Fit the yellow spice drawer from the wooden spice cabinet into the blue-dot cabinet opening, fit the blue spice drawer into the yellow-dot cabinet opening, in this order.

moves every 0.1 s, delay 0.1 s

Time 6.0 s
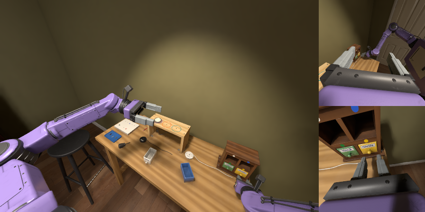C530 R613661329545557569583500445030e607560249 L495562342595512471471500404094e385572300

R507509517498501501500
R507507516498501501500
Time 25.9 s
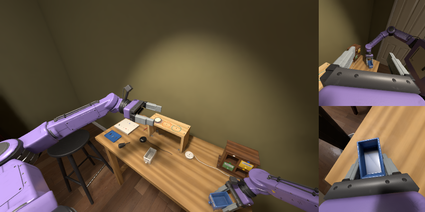C530 R573669307437578493490500599059e610570249 L495562342595512471471500404094e385572300

hold
hold
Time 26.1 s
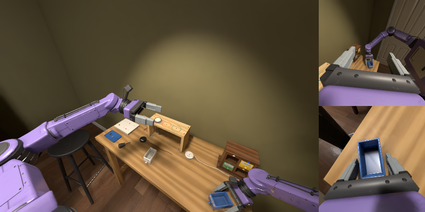C530 R573670307437578493489500599078e610570249 L495562342595512471471500404094e385572300

Re503502496
Re507507492
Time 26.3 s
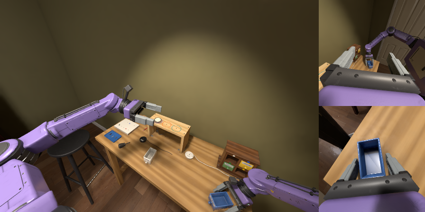C530 R573670307437578493489500599078e610570249 L495562342595512471471500404094e385572300

R500500499e512515487
R500500499e515520482
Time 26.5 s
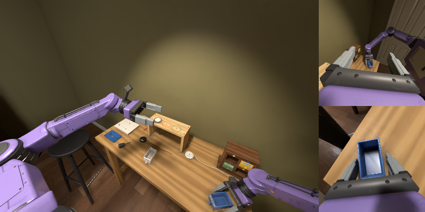C530 R573670307437578493489500599078e612572248 L495562342595512471471500404094e385572300

Re515525482
Re515526481
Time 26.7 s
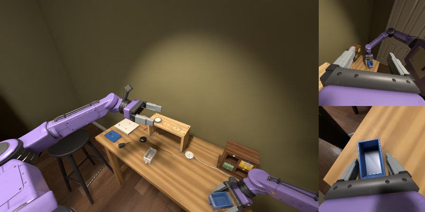C530 R572670307437578493489500599078e614576245 L495562342595512471471500404094e385572300

R500500500500500499500e512527482 Le500500500
R500500500501500494500e508514487
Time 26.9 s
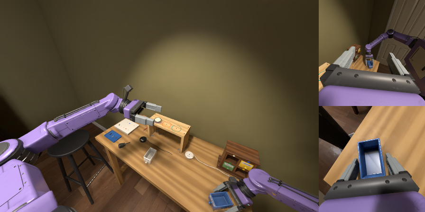C530 R572669307437578493489500599078e616580242 L495562342595512471471500404094e385572300

R499500500502500488500
R496500500503500480500
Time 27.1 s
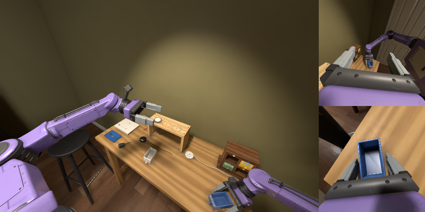C530 R572670307441581493489500599078e617581240 L495562342595512471471500404094e385572300

R494500500503500473500
R493499500503500468500e482457521
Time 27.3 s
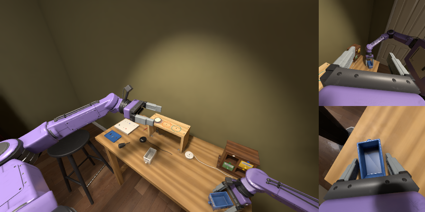C530 R571670307452588495489500599078e616576242 L495562342595512471471500404094e385572300

R494499500503500466500
R495499499504500466500
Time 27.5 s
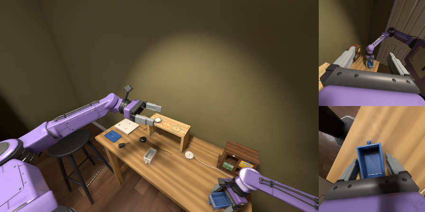C530 R570670307469595496489501599078e613569245 L495562342595512471471500404094e385572300

R495499499504500466500
R496500499504500466500e443456538
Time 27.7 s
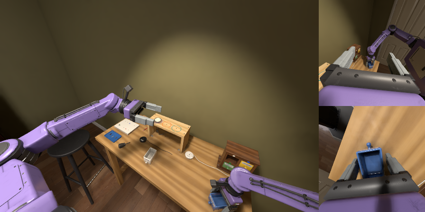C530 R569670307487599498489500599078e606561251 L495562342595512471471500404094e385572300

R496500499504500465500e432461539
R496501500504500465500e425471538
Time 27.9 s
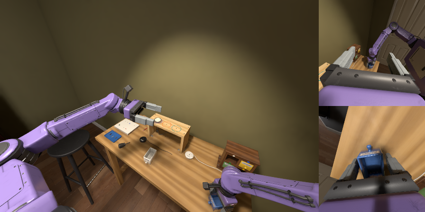C530 R569670307506600500489500599078e597555257 L495562342595512471471500404094e385572300

R496500500504500465500e419480535
R495500500504500468500e424490529
